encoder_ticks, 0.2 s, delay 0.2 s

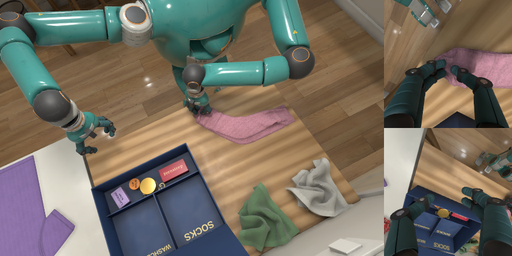R joints 101 121 -68 115 111 -91 -105, 370 -460 189, -1 1 -100, -58 82 1, 52, tips 0 -35 145, 12 34 147, -12 34 147. L joints 112 16 -80 106 -97 87 155, 308 -120 19, 0 0 -100, 75 66 0, 8, tips 0 14 145, 12 -11 147, -12 -11 147. Torso joints 385. Base. Camera 719 -216 852, -39 5 -92, 34 94 -9
3199,3422,1271,3355,3316,1017,858,52,0,-35,145,12,34,147,-12,34,147,3325,2230,1141,3253,949,3035,3816,8,0,14,145,12,-11,147,-12,-11,147,385,0,0,2048

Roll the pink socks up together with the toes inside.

3199,3422,1271,3355,3316,1017,858,52,0,-35,145,12,34,147,-12,34,146,3323,2235,1140,3253,949,3033,3811,0,0,8,145,12,-4,147,-12,-3,147,385,0,0,2048
